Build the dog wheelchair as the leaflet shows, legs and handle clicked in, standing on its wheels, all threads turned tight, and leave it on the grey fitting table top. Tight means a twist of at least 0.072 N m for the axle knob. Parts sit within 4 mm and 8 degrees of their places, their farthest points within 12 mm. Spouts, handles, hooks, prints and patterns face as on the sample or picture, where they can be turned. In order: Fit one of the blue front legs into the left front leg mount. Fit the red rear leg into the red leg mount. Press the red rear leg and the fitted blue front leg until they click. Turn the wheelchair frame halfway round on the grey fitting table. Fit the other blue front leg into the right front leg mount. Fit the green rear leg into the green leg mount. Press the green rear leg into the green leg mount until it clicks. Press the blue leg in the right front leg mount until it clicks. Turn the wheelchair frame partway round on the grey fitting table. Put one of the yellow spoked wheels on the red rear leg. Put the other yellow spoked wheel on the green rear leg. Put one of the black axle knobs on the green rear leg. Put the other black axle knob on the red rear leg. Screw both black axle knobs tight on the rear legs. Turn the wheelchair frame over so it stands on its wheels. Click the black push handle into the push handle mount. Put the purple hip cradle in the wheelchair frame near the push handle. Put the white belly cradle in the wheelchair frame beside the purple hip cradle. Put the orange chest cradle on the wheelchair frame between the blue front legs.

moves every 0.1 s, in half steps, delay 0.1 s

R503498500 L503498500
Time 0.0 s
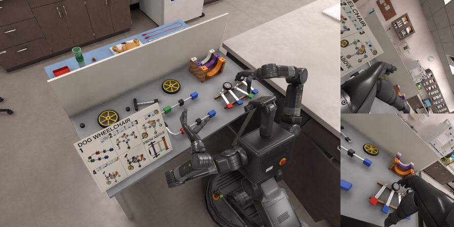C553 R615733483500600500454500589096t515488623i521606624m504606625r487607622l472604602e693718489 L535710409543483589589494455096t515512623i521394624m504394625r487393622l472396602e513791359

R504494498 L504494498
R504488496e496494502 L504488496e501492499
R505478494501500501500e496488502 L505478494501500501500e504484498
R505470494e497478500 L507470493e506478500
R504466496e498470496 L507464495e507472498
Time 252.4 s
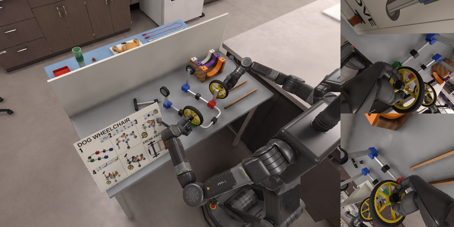C553 R588752496434500425480596517020t514528624i524563626m505562625r490543556l478542551e686723476 L533752432566500575504400496034t515478624i524429625m507429626r490460566l479461559e532734322

Lt500497500i500504500m500505500
Lt500497500i500504500
Lt500497500i500504500m500499500
Lt500501500i500504500
Li500505500
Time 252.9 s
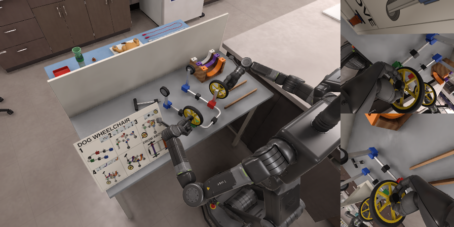C553 R588752496434500425480596517020t514528624i524563626m505562625r490543556l478542551e686723476 L533752432566500575504400496024t515473624i524435625m507434626r490460566l479461559e532734322

Lt500496499i499501499m500503499
Lt501490498i499503499m499506499r500499498l500499498
Rt503518494m500494497 Lt500491498m499505499r500500497l501500497
Lt500491498i499504499m500505499l501499497
R501500499499500499500 L501498499503500506500t500490497i499505498r500500497l501499497
R503500500494500495500 L503498500513498515500t501489497i499506498m500506498r500500497
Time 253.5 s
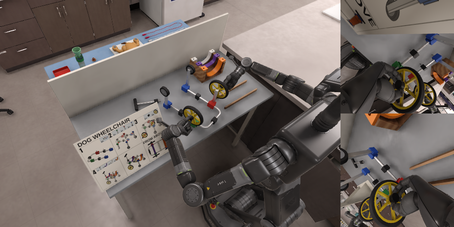C553 R588752496434500425480596517020t515528624i524563626m505562625r490543556l478542551e686723476 L533752432566500575504400496022t515472624i524436625m506435625r490460563l479461557e532734322

R503500500490500488500 L503498500522498526500l500500498
R501500499485500484500 L501498499531500537500i499505499r500500497l500500498
R501500499482500481500 L501498499539500543500t500489498l500500498
R503500500482500478500 L501498499542500546500
R503498500482500478500m501495498 L501498499540500545500t500488497r500499498l500499498
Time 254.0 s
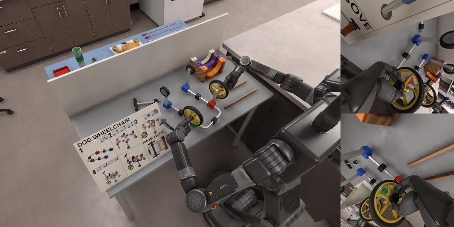C553 R588752496434499425491599507020t515528624i524563625m505562624r490543556l478542551e681721477 L533752432566500575530408474021t515472624i523437625m506435625r490460559l479460553e536736315

R503500500481500480500 L503498500540500545500t500486496i499506498m500506497
R501500501481498480500 L503500500540500545500t500484495i499507498m500507497
R500500500482498478500 L501500499540500545500r499499499l500499499
R501500499485500481500 L501500499534498539500
R503500500490500488500 L501500499521498524500
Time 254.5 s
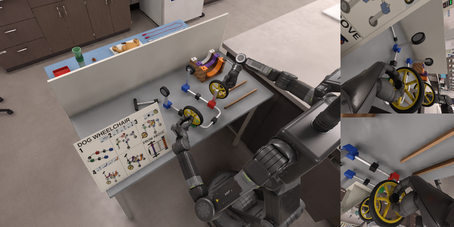C553 R588752496434500424510599490020t515527624i524563625m507562624r490543556l478542551e671716477 L533752432566500575562444445021t515472624i523437625m506435625r490459557l478459552e547745310

R501500501493500493500 L501500499510500512500r500499499
R501500501496500496500 L500500500507500507500
R503500500497500497500 L500500500507500507500
R503500500498500496500 L500500500507500507500
R501500501498500496500 L500500500506500505500
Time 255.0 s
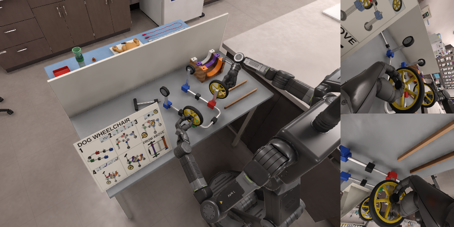C553 R588752496434499425517597484020t514527624i524563625m507562624r490543556l478542551e666714476 L533752432566500575570461440021t515472624i523437625m506435625r490458556l478458551e553750310

hold
hold
Rt504519495m499495499 L501500501505502507500
L501500501510502512500
L501500499513500515500
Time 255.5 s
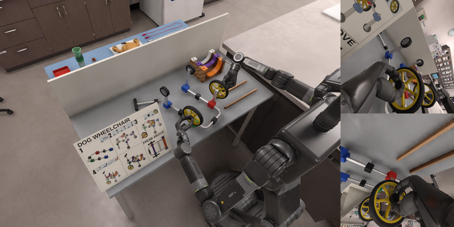C553 R588752496434500424519597484020t514527624i524563625m506562625r490543556l478542551e665713476 L533752432566500575571468438021t515472624i523437625m506436625r490458556l478458551e555752311

L501500499513500515500
hold
hold
hold
L501500501504502504500
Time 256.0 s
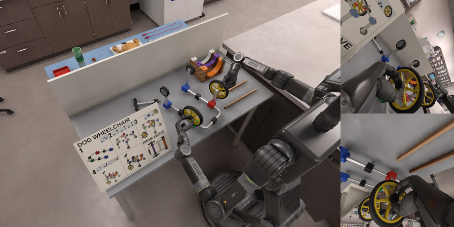C553 R588752496434500424519597484020t515528624i524563625m506562625r490543556l478542551e665713476 L533752432566500575574480436021t515472624i523437625m506435625r490458556l478458551e560755313

L501500501509500508500t499484495r500499500
L500500500508500510500
L501500499508502510500
hold
hold
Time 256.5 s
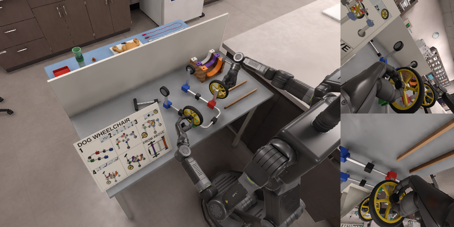C553 R588752496434500424519597484020t515528624i524563625m506562625r490543556l478542551e665713476 L533752432566501575575489435021t515472624i523437625m506435625r490457556l478458551e563758316

hold
Lt499492498i500503499m500504499
Lt500501500i500501500m500501500
Li500499500m500499500
Lt500501500i500498500m500498500
L501498501500500500500t500501500i500498500m500497500
L501498501t500502500i500497500m500497500
Lt499505500i500494500m500495500r500502503l501502502
L503498500t499505500i500494500r500503504l500501502
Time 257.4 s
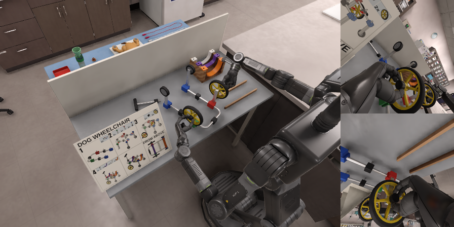C553 R588752496435500424519597484020t515528624i524563625m506562625r490543556l478542551e665713476 L533752432566500575575490435028t515475624i524433625m507431625r490457556l478458551e564758316

Lt500503500r500502507l501502506
Lt500501500l500500504
Lr500500504l500501502
Lr500500502l500500502
Lr500500502
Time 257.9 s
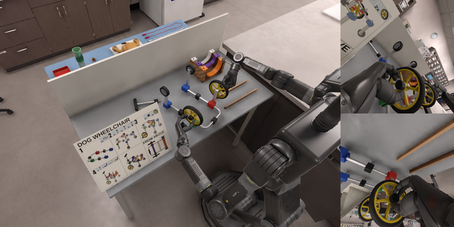C553 R588752496435500424519597484020t515528624i524563625m506562625r490543556l478542551e665713476 L533752432566500575575490435036t515479624i524428625m507428625r490460564l478460556e564758316

Lr500500502
Ll500500502
R503498500
hold
Rt504519494i498491497m501495498 Ll501501501
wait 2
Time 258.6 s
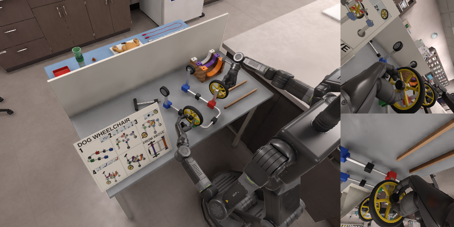C553 R588752496435500424519597484020t515528624i524563626m506562625r490543556l478542551e665714476 L533752432566500575575490435036t515479624i524428625m507428625r490460566l478460559e564758316

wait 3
Rt502513497i499494498m500497499
Rt501504499i500498499m500499499
Rt500499500i500501500m500501500
R501498499t500499500i500501500m500501500
Rt500499500i500502500m500502500
Rt500498500i500503500m500503500
